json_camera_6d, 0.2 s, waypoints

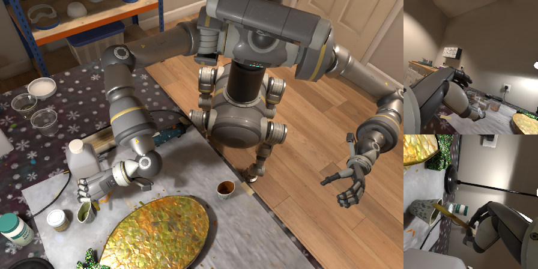R -321 147 834, -82 4 56, -45 55 -70, 1, tips 14 29 90, 16 47 91, 5 38 52, -9 35 47, -18 35 43. L 353 149 833, -91 42 -4, -21 -38 90, 61, tips 13 -2 104, 18 -76 105, 3 -76 105, -10 -77 102, -23 -77 91. Camera 911, 7 -60 -79
{"right": {"position": [-0.321, 0.147, 0.834], "rotation": [0.339, 0.832, 0.439, -0.453, 0.553, -0.699], "gripper": 0.001, "thumb": [0.014, 0.029, 0.090], "index": [0.016, 0.047, 0.091], "middle": [0.005, 0.038, 0.052], "ring": [-0.009, 0.035, 0.047], "little": [-0.018, 0.035, 0.043]}, "left": {"position": [0.353, 0.149, 0.833], "rotation": [-0.360, -0.827, -0.432, -0.214, -0.377, 0.901], "gripper": 0.061, "thumb": [0.013, -0.002, 0.104], "index": [0.018, -0.076, 0.105], "middle": [0.003, -0.076, 0.105], "ring": [-0.010, -0.077, 0.102], "little": [-0.023, -0.077, 0.091]}}

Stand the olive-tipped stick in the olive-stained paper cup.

{"right": {"position": [-0.357, 0.156, 0.807], "rotation": [0.298, 0.644, 0.705, -0.176, 0.762, -0.623], "gripper": 0.000, "thumb": [0.015, 0.036, 0.087], "index": [0.017, 0.041, 0.088], "middle": [0.005, 0.037, 0.053], "ring": [-0.009, 0.035, 0.047], "little": [-0.018, 0.035, 0.043]}, "left": {"position": [0.353, 0.149, 0.832], "rotation": [-0.362, -0.828, -0.429, -0.206, -0.377, 0.903], "gripper": 0.063, "thumb": [0.013, -0.002, 0.104], "index": [0.018, -0.077, 0.105], "middle": [0.004, -0.076, 0.105], "ring": [-0.010, -0.077, 0.102], "little": [-0.023, -0.078, 0.090]}}
